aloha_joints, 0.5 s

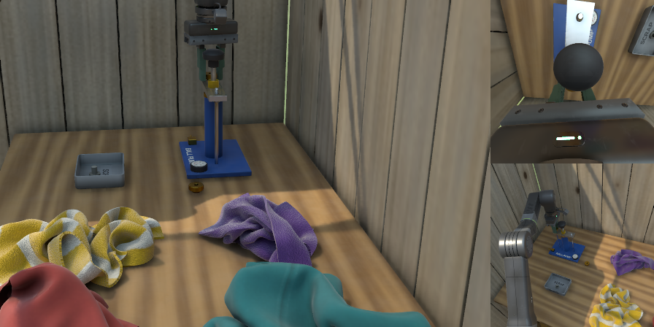R joints -24 56 35 0 89 102, 716 216 190, 0 0 -100, -98 -21 0, 28. Torso joints 411. Base. Camera 550 -1298 575, 15 92 -37, 99 -16 2
[-0.413, 0.978, 0.619, -0.002, 1.549, 1.777, 0.26, 0.411, 0.000, 0.000, 0.000]

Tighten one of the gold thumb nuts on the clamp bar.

[-0.413, 0.977, 0.620, -0.001, 1.538, 2.740, 0.34, 0.411, 0.000, 0.000, 0.000]
